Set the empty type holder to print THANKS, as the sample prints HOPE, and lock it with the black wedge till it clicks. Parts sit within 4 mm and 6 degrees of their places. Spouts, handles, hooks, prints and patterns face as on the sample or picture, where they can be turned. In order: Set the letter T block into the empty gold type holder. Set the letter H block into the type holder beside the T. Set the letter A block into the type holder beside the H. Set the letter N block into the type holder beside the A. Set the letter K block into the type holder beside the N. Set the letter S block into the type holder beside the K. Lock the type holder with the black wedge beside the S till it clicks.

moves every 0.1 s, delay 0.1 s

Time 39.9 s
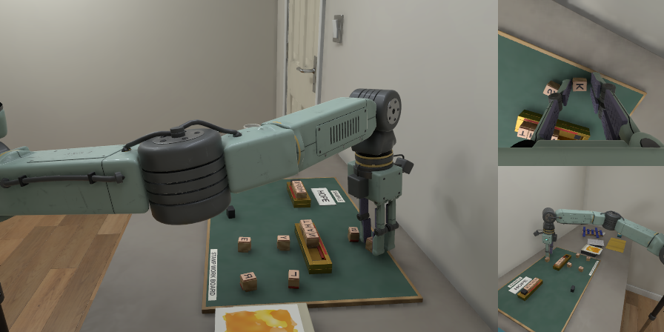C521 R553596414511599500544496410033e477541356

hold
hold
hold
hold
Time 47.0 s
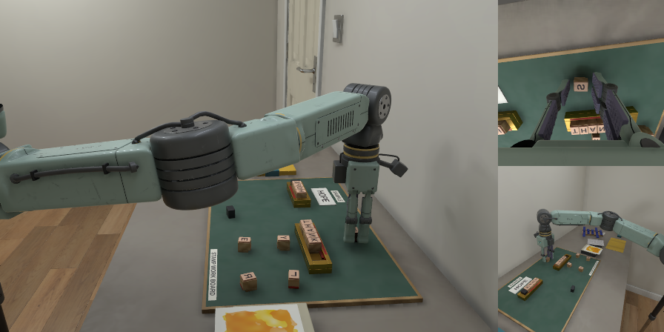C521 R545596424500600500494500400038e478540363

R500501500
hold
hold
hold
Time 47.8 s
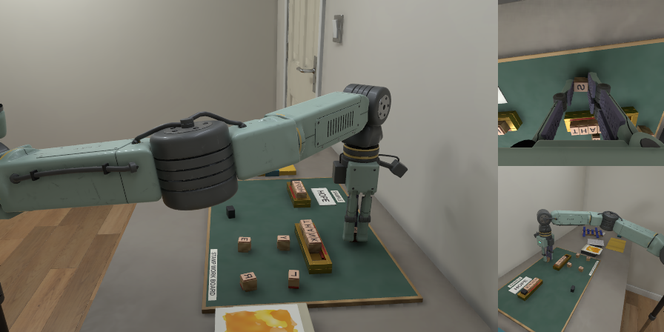C521 R546597424500600500494500400023e478540363

hold
R500490500
R500480500
R499473500500498500500
R498475498500495500500
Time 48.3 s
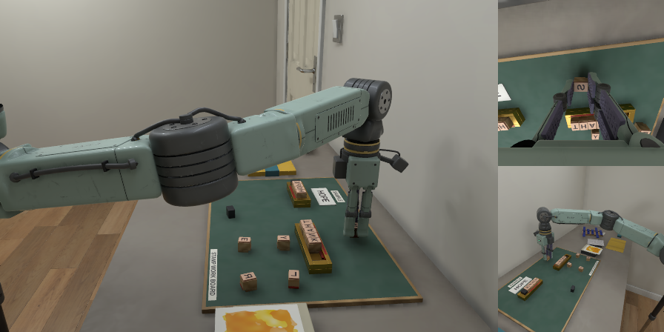C521 R545591424500600501495501400023e478537364

R494481493500484500500
R488487488499473500500
R484494484500462500500
R481499482500455500500
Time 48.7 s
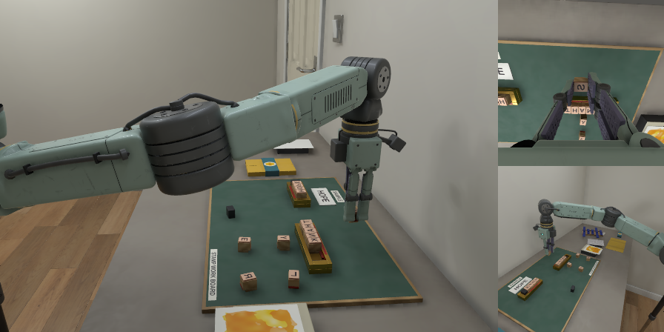C521 R543584421500600500516500401023e476534360

R480502481500452501500
R479503481499451501500
R479503480500451501500
R480504480500451500500
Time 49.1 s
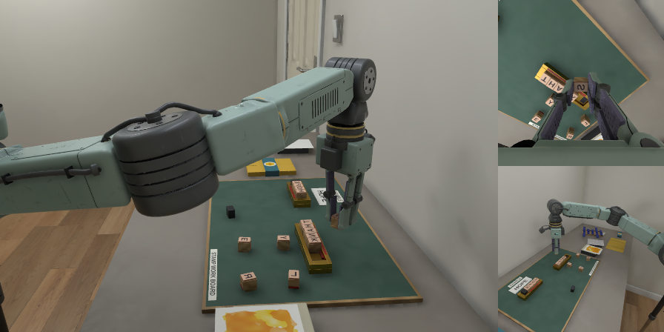C521 R535584413501600500575500434023e472535348

R481505481500454500500
R483505484499459501500
R489504489499472501500
R494503494500485501500
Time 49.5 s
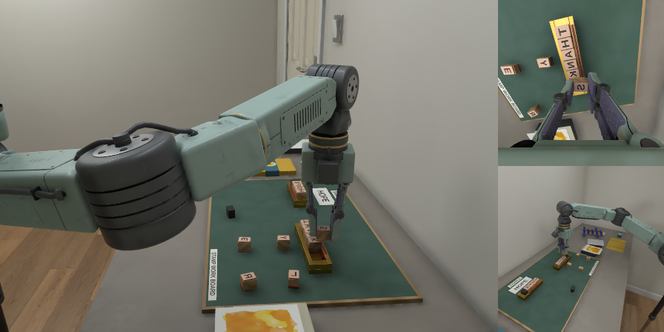C521 R526586405501600500600499499023e467538337

R497502497500494500500
hold
R500500500500500500500
hold
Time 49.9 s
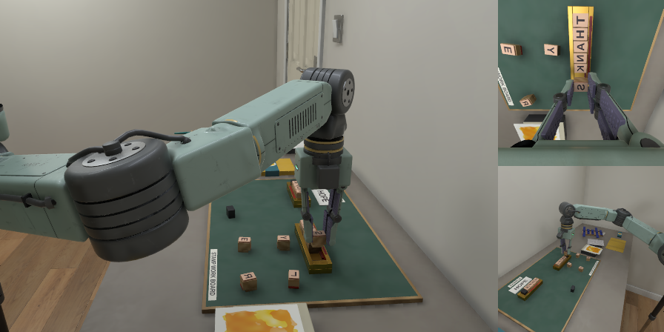C521 R525587404501600500600499507023e466539336

R501501501
R501505502500500503500
R502510502499500506500
R502512501499500506500
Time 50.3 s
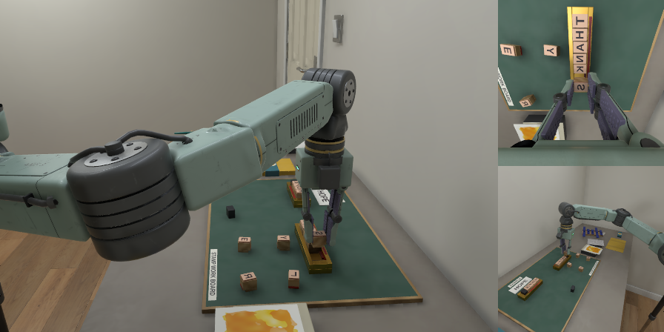C521 R525588404499600500600501507023e467539337

R501511501499500505500
R500507500
R500504501
R499502501
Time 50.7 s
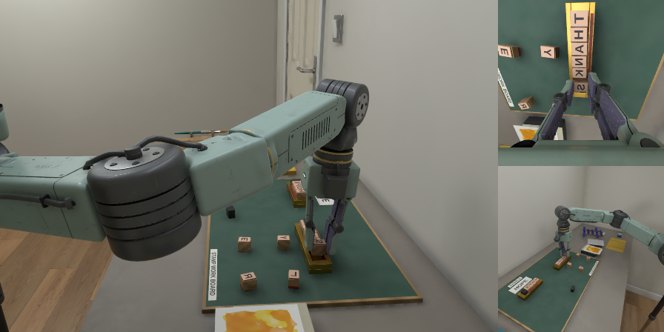C521 R525592405492600499599509507023e469542340

R497501501
R497502501501500498500
R498504501501500496500
R499504501501500494500
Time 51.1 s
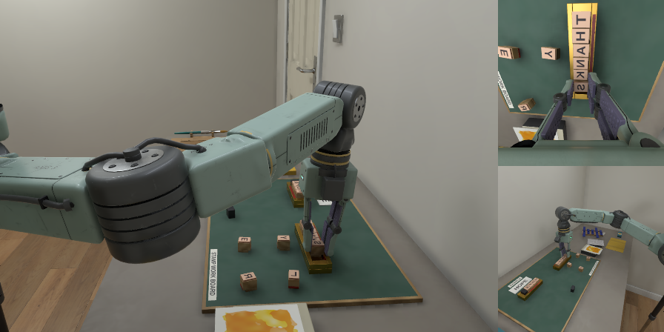C521 R525593405494600500600506507023e468542338

R500503501500500495500
R500502501500500497500
hold
hold
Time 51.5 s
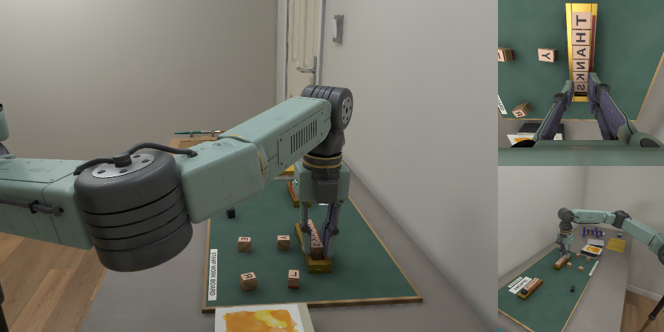C521 R524594406500600500600500507023e467542336

R500501500500500500510
R500501500500500500508
R500500500
hold
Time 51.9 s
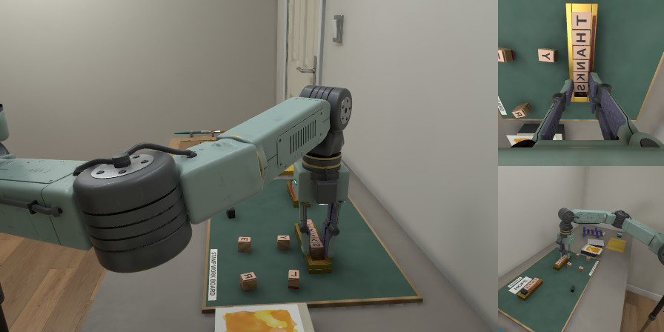C521 R524594406500600500600500507029e467542336

hold
hold
R500498500
R500489500
R499479501500501500507
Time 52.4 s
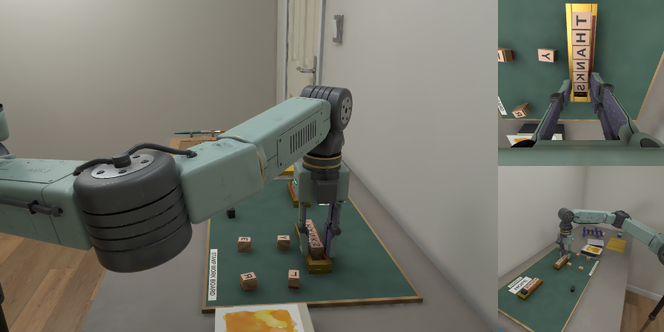C521 R524594406500600500600500507031e467541336

R494476507500506499500
R486479515500513500500
R474488528500525500500
R464495540500535500500e505491512
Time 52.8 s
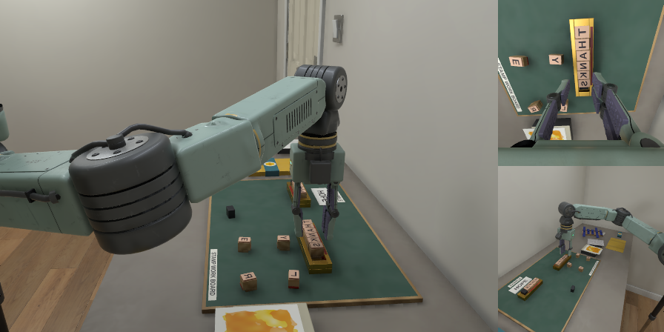C521 R521584410500600500600500494038e467536338

R457501547500541500500
R454503550500544501500
R453506551500545501500
R455507550501544500500
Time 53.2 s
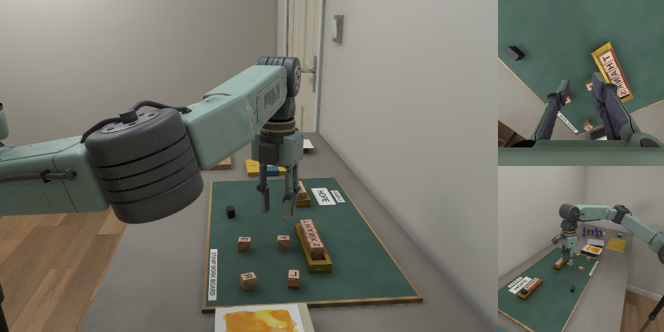C521 R505585427500600500584499446038e470532344

R458507546501541500500
R462507541501537501500
R474506528501526501500
R486504515500515500500
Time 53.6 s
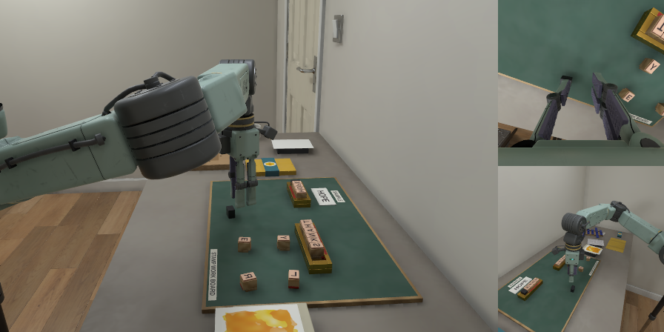C521 R486588448500600500535500406038e474526359

R495502506500506500500
hold
hold
hold
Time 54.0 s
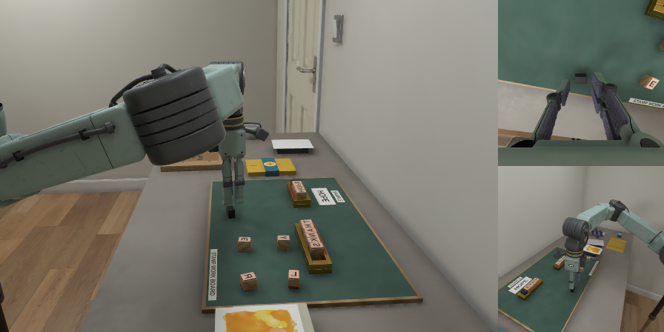C521 R484589451500600500527499404038e474525361

R500508500
R500516500
R500519500
R501515500
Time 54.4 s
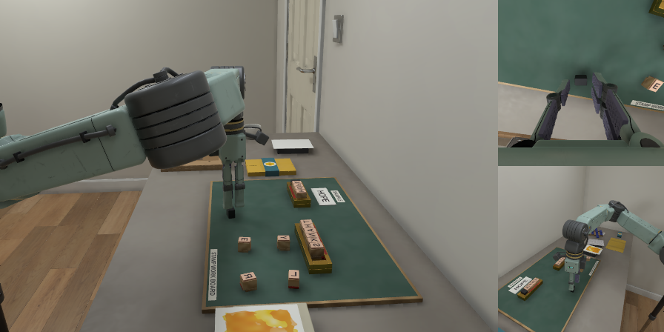C521 R484592451500600500527500404038e474527361

R500509500
hold
hold
R500500500501500500462
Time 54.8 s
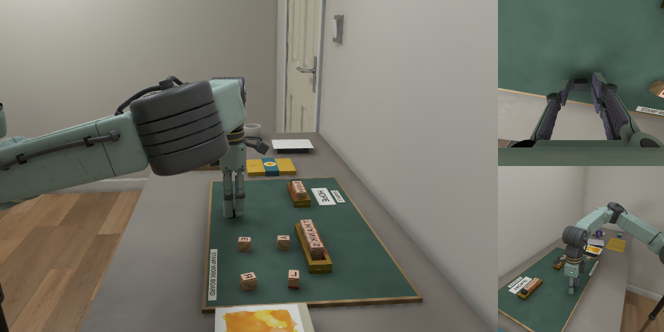C521 R484596451500600500527500404038e475529361

hold
hold
hold
hold
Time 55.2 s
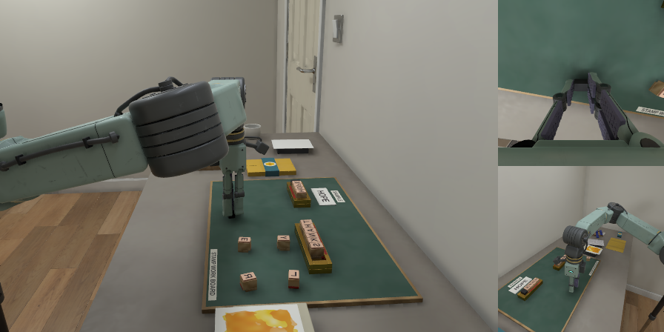C521 R484596451500600501527501404024e475529360

hold
hold
hold
hold
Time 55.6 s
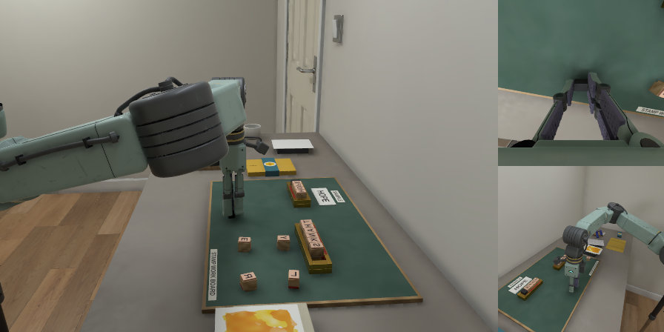C521 R484596451500600501527501404023e475529360

hold
R500489500
R500477499
R502470498499502500500
R505471495500506500500
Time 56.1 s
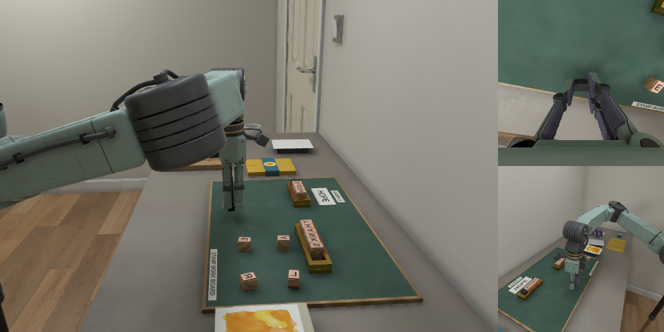C521 R484588450500600500526500404023e474525360

R513478484500517501500e493491487
R523485472500528501500e494503478
R533493460500539500500e493510470
R539499453500547500500e488505467
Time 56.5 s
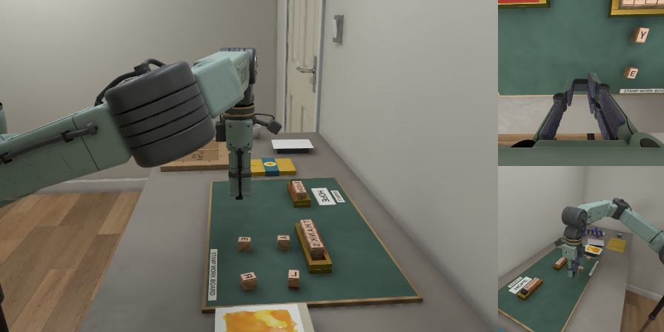C521 R493581440500600501489501401023e471525352

R541502450499551500500e485497469
R541504449499552500500
R542505449499552500500
R542508449500551500500
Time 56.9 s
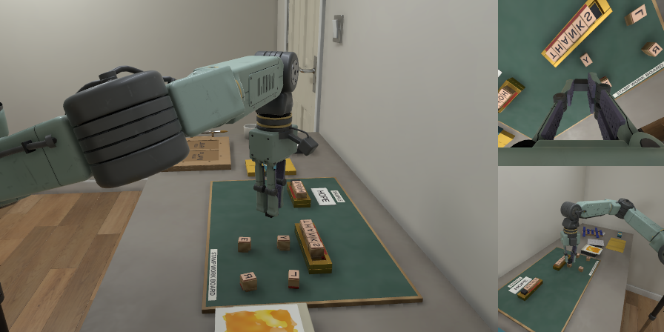C521 R510583418499600500425500434023e465523340

R539508453500547499500
R534508459499542499500
R523506473499529500500
R513505485499517500500
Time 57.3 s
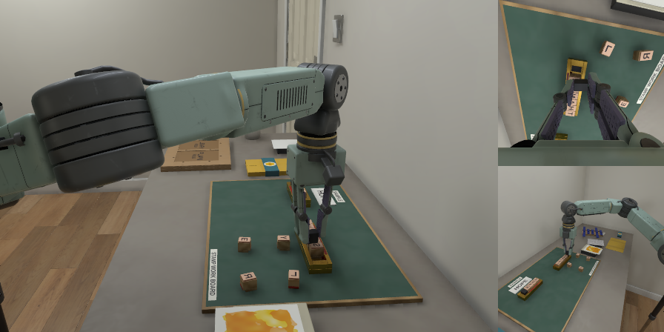C521 R523586402499600500401499484023e462523336

R505503495500506499500
hold
hold
hold
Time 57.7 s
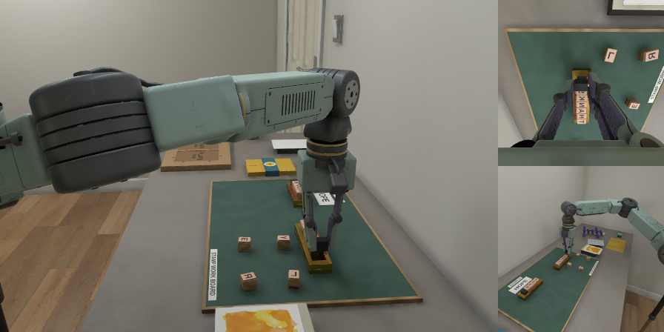C521 R525587400500600501400500493023e461523335

hold
hold
R499500500
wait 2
R500499500
hold
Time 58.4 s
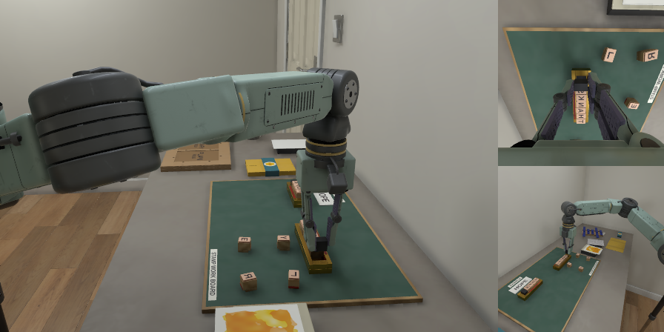C521 R525587400500600501400500493023e461523335

hold
R499506501500500494500
R498511502500500489500
R497511501501500490500
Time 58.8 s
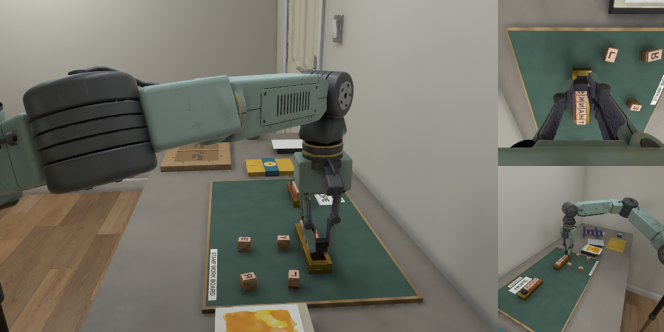C521 R524589400508600500401508493023e459522333

R497508501501500494500
R498506499500500497500
R498504498
R500503498500500503500
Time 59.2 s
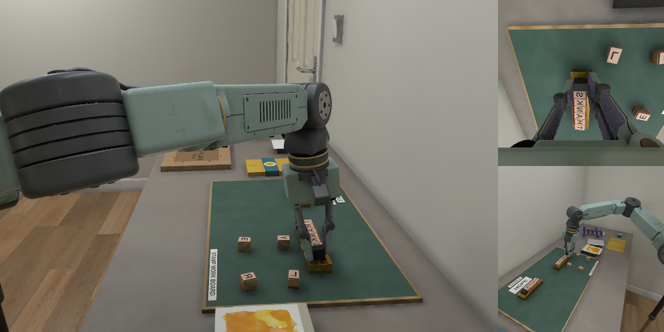C521 R523592400514599501401514493023e458522331

R501503499500500507500
R502505500499500510500
R503506500499500510500
R502506500499500507500
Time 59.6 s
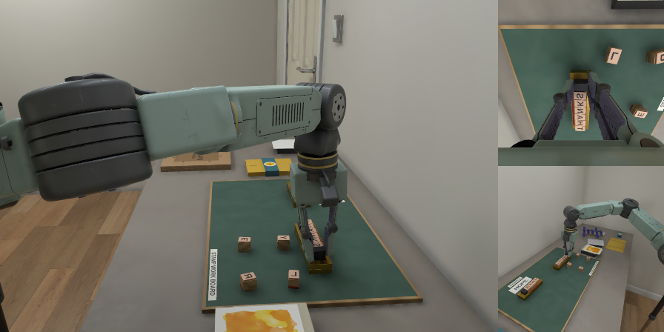C521 R524592400504600501400504493023e460524333

R501504500
hold
hold
R500504500
R500506500
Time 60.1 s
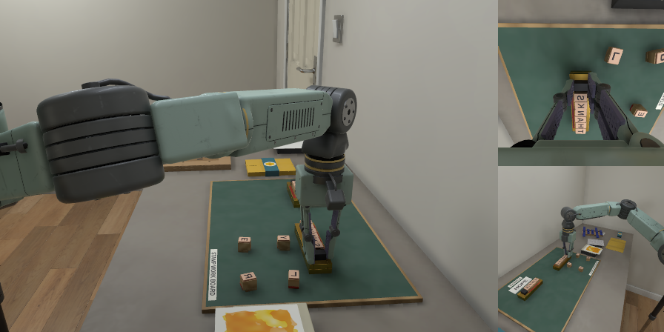C521 R525594400500600500400500493023e462526335

R500509500
R500512500
R500515500
R500517499
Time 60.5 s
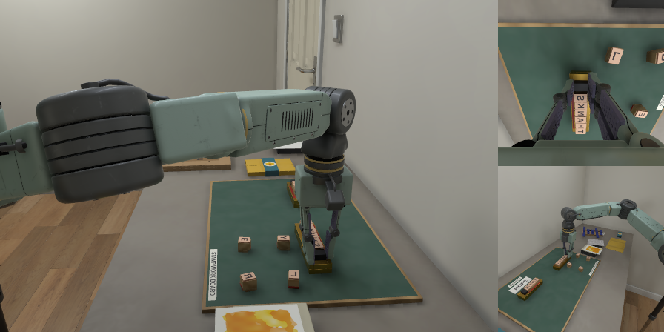C521 R524594401501600500400501493023e462526335

hold
hold
R500512499
R500507499
R500503500
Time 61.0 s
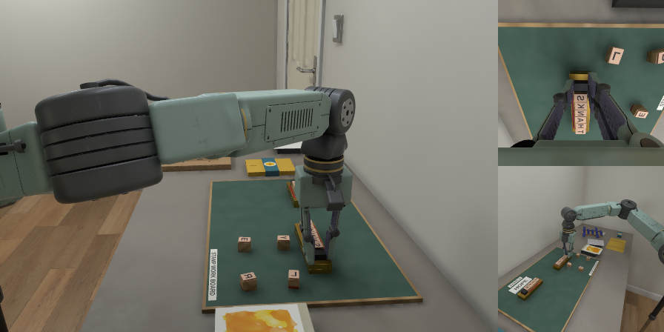C521 R524594401501600500400501493023e462526335

R500500500
R500499500
hold
hold
R500499499500500500510
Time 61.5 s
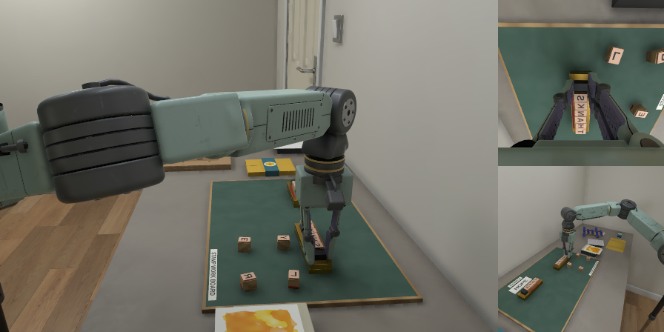C521 R525594401500600500400500493023e462526335

R500499499500500500508
hold
hold
R500500501
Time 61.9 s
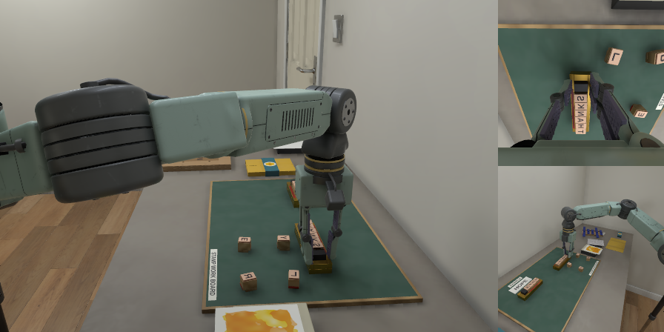C521 R525593400500600500400500493031e462525335

hold
R500496500
R500488500
R498477500500500500540e497494500
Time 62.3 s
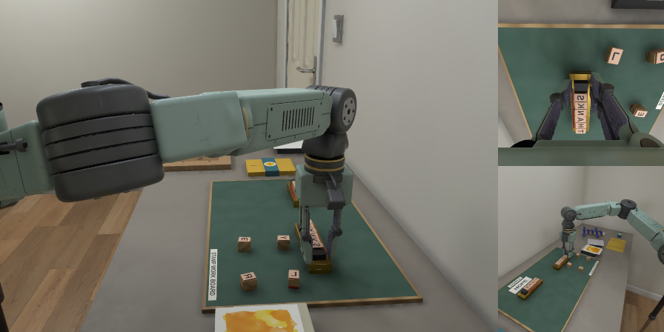C521 R525593400500600500400500493031e462525335

R496468500500500500540e498499498
R491462499500500500540e496497496
R485459498500500500540e491488495
R479460497500500500537
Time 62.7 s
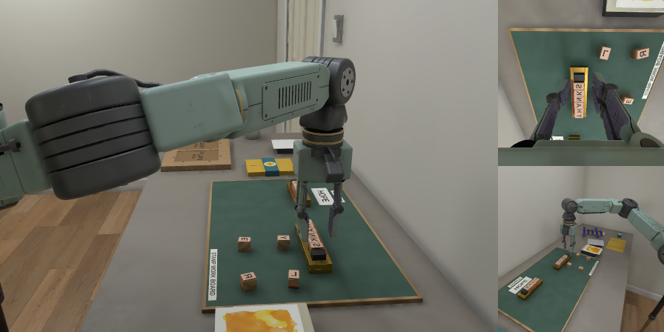C521 R523581400500600500400500493043e461523334

R475466496
R475474496
R479483497
R486491499
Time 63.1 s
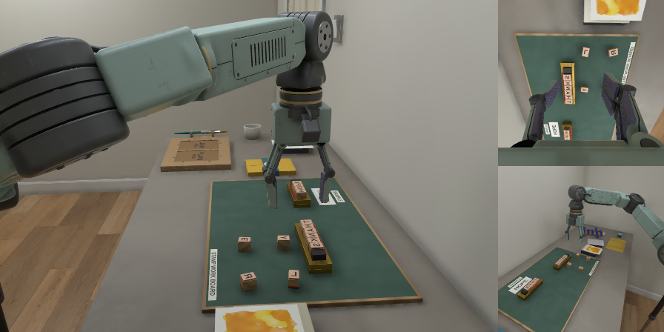C521 R513566399501600500400501493078e454516331

hold
R499500500
hold
hold
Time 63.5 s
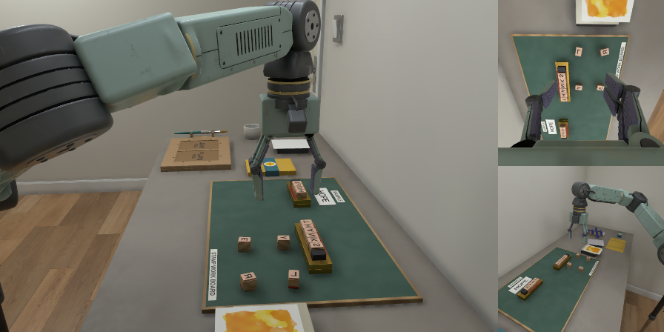C521 R510563399501600500400501493080e452514330

hold
hold
hold
hold
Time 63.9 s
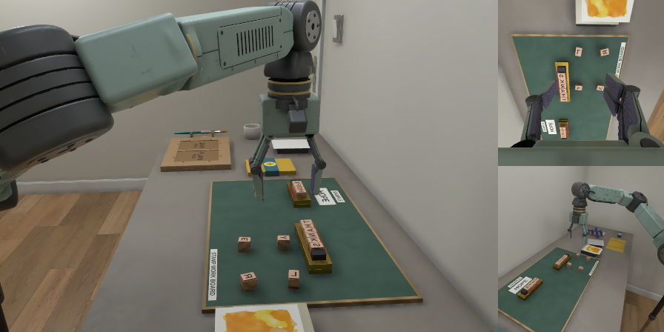C521 R510564399500600500400500493080e452515330

hold
hold
hold
hold
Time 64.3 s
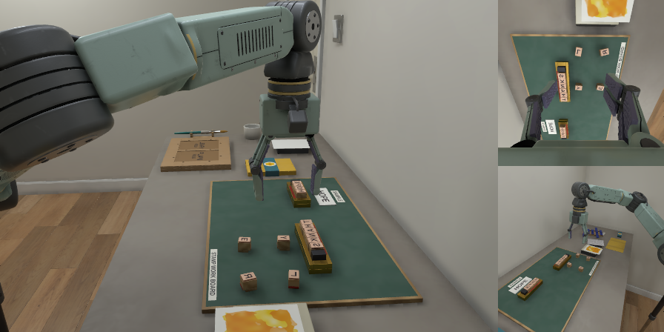C521 R510564399500600500400500493080e452515330

done
